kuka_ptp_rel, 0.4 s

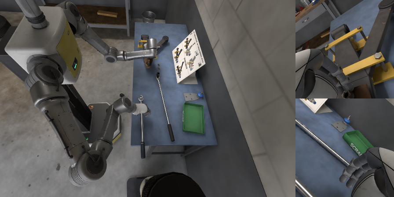R joints 43 69 -87 134 8 -63 90, 488 -228 144, 0 0 -100, 99 17 0, 43, tips 14 21 134, 25 81 135, 7 80 136, -11 81 131. L joints 26 6 0 80 -31 -112 96, 595 383 99, 1 -1 -100, 19 -98 1, 12, tips 16 -35 135, 26 -64 136, 6 -63 136, -11 -44 67. Torso joints 873. Base. Camera 443 -613 1025, 10 49 -87, 99 -8 7

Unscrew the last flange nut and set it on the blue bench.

R: PTP_REL {A1 -0.21, A2 0.07, A3 -0.02, A4 0.07, A5 -0.32, A6 0.03, A7 0.09}
R: GRIP(43.2)
L: PTP_REL {A1 7.14, A2 -6.36, A3 14.93, A4 -9.68, A5 -10.63, A6 -1.20, A7 9.78}
L: GRIP(0.0)
L: SET_ring({ring_x 0.0, ring_y 0.6, ring_z 1.0})
SET_torso({t1 0.9})
SET_base({forward 0.0, left 0.4, turn_left 0.08})
